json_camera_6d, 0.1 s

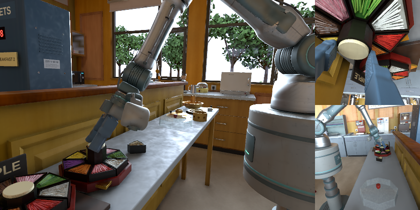R -183 121 564, -48 85 -20, 49 7 -87, 55. Base. Camera 309, 3 -99 -15
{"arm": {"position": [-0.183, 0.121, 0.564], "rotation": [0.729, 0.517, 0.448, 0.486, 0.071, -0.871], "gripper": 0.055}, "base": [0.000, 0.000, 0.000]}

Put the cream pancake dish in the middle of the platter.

{"arm": {"position": [-0.184, 0.137, 0.566], "rotation": [0.731, 0.516, 0.447, 0.482, 0.073, -0.873], "gripper": 0.052}, "base": [0.000, 0.000, 0.000]}
